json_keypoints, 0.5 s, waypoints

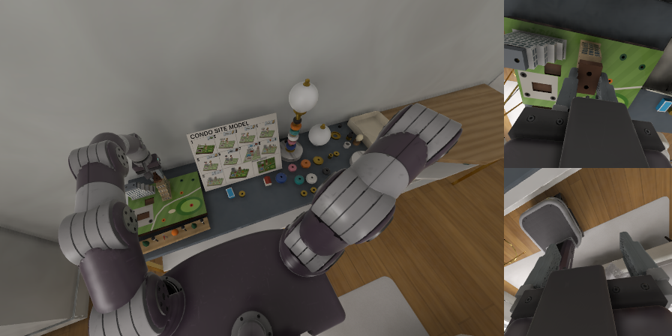R 139 -389 139, 1 -1 -100, -26 -97 1, 94. L 578 226 132, 1 0 -100, 0 -100 0, 31. Base. Camera 9 -25 874, 52 -19 -83, -34 -94 0
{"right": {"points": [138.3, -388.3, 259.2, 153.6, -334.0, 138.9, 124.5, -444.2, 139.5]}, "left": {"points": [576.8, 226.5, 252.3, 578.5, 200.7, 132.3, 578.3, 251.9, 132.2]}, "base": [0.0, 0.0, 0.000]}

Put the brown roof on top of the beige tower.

{"right": {"points": [139.2, -388.7, 259.1, 153.7, -334.3, 138.7, 124.6, -444.6, 139.4]}, "left": {"points": [576.5, 225.5, 242.6, 578.1, 215.1, 122.7, 578.0, 235.3, 122.6]}, "base": [0.1, -0.5, 0.000]}
